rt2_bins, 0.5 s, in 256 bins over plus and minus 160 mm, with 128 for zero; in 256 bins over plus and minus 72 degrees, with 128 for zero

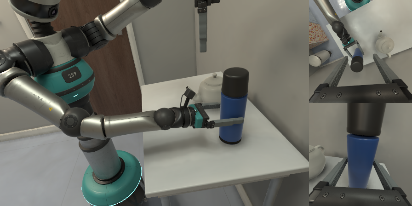R 586 249 118, 63 76 -16, 77 -64 0, 80. L 495 235 347, 0 0 -100, -45 89 0, 80. Camera 752 -246 512, -61 58 -55, 75 64 -16

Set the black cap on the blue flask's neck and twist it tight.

0 115 112 131 128 128 128 0 128 128 128 128 128 128 0
